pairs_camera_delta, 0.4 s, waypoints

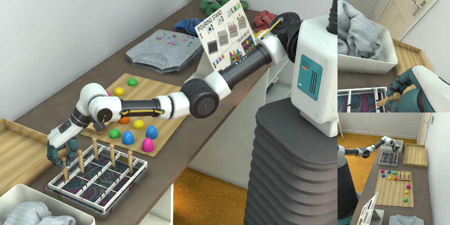R -311 150 1414, -6 84 55, -90 19 -38, 4, tips 15 37 124, 23 55 125, 6 56 125, -10 43 56, -22 42 51. Base. Camera 1025, 0 -83 -56

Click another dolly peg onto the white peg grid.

position x=+0 y=+2 z=+1 grip=-4 thumb thumb_x=-1 thumb_y=+10 thumb_z=-3 index index_x=-1 index_y=-4 index_z=-2 middle middle_x=+0 middle_y=-7 middle_z=-3 ring ring_x=+0 ring_y=+0 ring_z=+0 little little_x=+0 little_y=+0 little_z=+0 | base forward=+0 left=+0 turn_left=+0.0
